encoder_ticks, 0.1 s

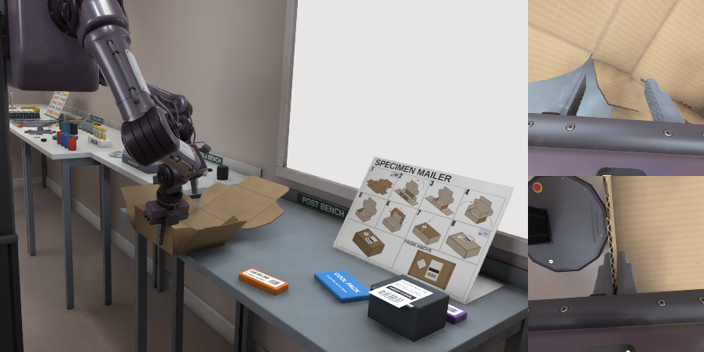R joints 9 38 -53 97 -52 -39 14, 303 -86 27, 0 29 -96, 100 2 1, 3. L joints 60 29 -92 80 -59 -22 69, 483 94 95, 10 -11 -99, -90 -44 -4, 70. Torso joints 931. Base. Camera -266 -1240 505, 61 76 -22, 79 -61 6
2150,2476,1449,3151,1462,1600,2207,3,2733,2382,1005,2962,1376,1796,2836,70,931,0,0,2048

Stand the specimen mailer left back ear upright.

2151,2475,1449,3148,1458,1601,2208,0,2724,2348,997,2915,1363,1797,2834,70,931,0,0,2048
